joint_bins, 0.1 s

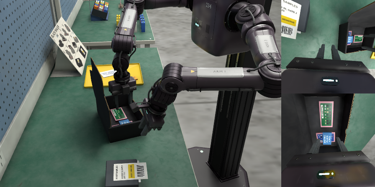R joints 91 2 -111 69 -70 8 63, 514 24 113, -1 1 -100, -100 -9 0, 54. L joints 56 66 -65 102 -64 -4 -63, 506 252 140, 23 -34 -91, -8 -94 34, 22. Torso joints 794. Base. Camera 792 1043 806, -28 -81 -52, -94 34 -1

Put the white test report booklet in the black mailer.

132 146 126 148 130 126 110 196 128 128 128 128 128 128 128 51 128 128 128 128
